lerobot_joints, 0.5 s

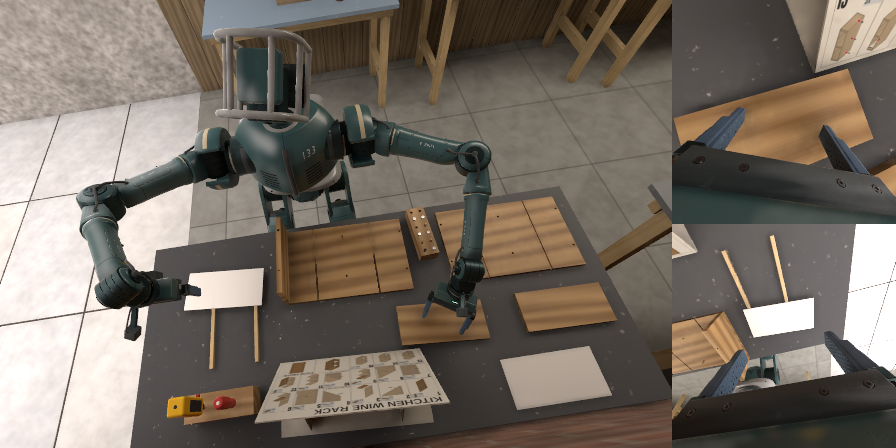R joints 122 49 -105 81 -64 115 34, 448 -319 309, -23 -1 -97, -1 -100 2, 108. L joints 97 64 -121 84 -70 38 -25, 555 376 34, 41 -28 -87, -56 -83 1, 104. Torso joints 352. Base. Camera 763 111 1105, -49 -1 -87, 13 99 -8
{"right_j1.pos": 122.2, "right_j2.pos": 49.0, "right_j3.pos": -105.2, "right_j4.pos": 80.7, "right_j5.pos": -64.0, "right_j6.pos": 114.6, "right_j7.pos": 34.0, "right_grip.pos": 98, "left_j1.pos": 96.8, "left_j2.pos": 63.8, "left_j3.pos": -120.6, "left_j4.pos": 83.6, "left_j5.pos": -70.1, "left_j6.pos": 38.1, "left_j7.pos": -24.7, "left_grip.pos": 94, "t1.pos": 351.9, "forward.pos": 0.0, "left.pos": 0.0, "turn_left.pos": 0.0}

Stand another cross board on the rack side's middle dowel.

{"right_j1.pos": 122.0, "right_j2.pos": 48.5, "right_j3.pos": -105.2, "right_j4.pos": 80.2, "right_j5.pos": -64.0, "right_j6.pos": 114.6, "right_j7.pos": 33.9, "right_grip.pos": 98, "left_j1.pos": 94.4, "left_j2.pos": 62.9, "left_j3.pos": -120.2, "left_j4.pos": 81.9, "left_j5.pos": -69.0, "left_j6.pos": 36.6, "left_j7.pos": -26.3, "left_grip.pos": 94, "t1.pos": 351.7, "forward.pos": 0.0, "left.pos": 0.0, "turn_left.pos": 0.0}
